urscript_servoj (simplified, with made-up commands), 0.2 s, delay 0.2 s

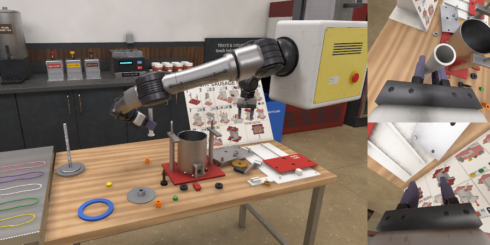R joints 95 17 -126 111 80 -56 133, 411 -51 188, 1 0 -100, 61 79 0, 48. L joints 57 64 -80 65 143 -75 70, 499 441 194, 0 -82 -57, -100 0 0, 18. Torso joints 435. Base. Camera -637 922 631, 82 -47 -33, -50 -87 1
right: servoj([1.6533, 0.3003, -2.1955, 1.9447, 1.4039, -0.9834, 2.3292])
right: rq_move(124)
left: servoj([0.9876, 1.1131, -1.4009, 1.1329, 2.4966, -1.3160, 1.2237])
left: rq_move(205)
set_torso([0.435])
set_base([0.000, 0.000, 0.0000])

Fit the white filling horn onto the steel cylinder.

right: servoj([1.6515, 0.2952, -2.1925, 1.9411, 1.4036, -0.9821, 2.3317])
left: servoj([0.9908, 1.1128, -1.4007, 1.1246, 2.4955, -1.3246, 1.2216])
left: rq_move(232)
set_base([-0.009, -0.057, 0.1062])
